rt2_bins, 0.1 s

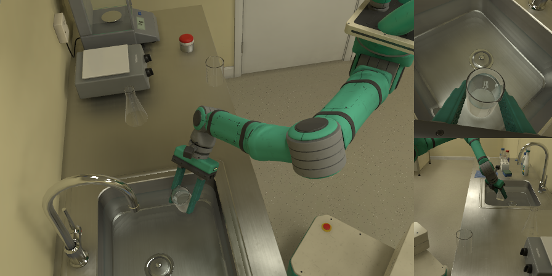R 388 496 929, 0 57 -82, 100 0 0, 55. Camera -90 969 1966, 41 -53 -75, -82 -57 -4

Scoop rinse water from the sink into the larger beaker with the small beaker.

0 129 124 131 128 128 128 166
